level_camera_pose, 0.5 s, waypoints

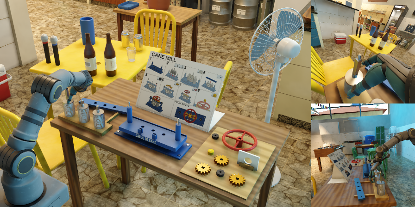R -413 875 1487, -50 87 2, 5 0 100, 81, tips 13 -8 104, 18 83 106, 3 87 105. Base. Camera 985, 0 52 85, 100 0 0
R397719622450587502505500600081t500500500i500500500m500500500 B500500500

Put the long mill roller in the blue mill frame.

R394723621450587502504500600069t500507500i500500499m500495500
